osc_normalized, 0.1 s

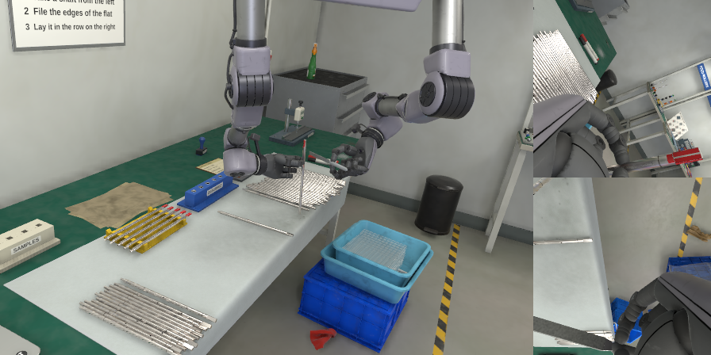R 97 -74 249, -25 97 -1, -32 -9 -94, 0, tips 15 35 109, 21 53 110, 5 45 62, -12 43 56, -28 40 51. L 248 -60 195, -38 -92 9, -87 39 31, 0, tips 15 -38 108, 21 -54 110, 5 -45 63, -12 -43 56, -28 -40 51. Base. Camera -940 415 646, 89 -27 -38, -24 -96 11

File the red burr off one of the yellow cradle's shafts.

[0.101, 0.039, 0.003, 0.004, 0.000, -0.020, 1.00, 0.005, 0.001, -0.007, 0.000, 0.000, 0.000, 0.000, 0.000, 0.000, 0.000, 0.000, 0.000, 0.000, 0.000, 0.000, -0.002, 0.004, -0.022, -0.004, -0.003, 0.004, 1.00, 0.000, 0.000, 0.000, 0.000, 0.000, 0.000, 0.000, 0.000, 0.000, 0.000, 0.000, 0.000, 0.000, 0.000, 0.000, 0.000, 0.000, 0.000]
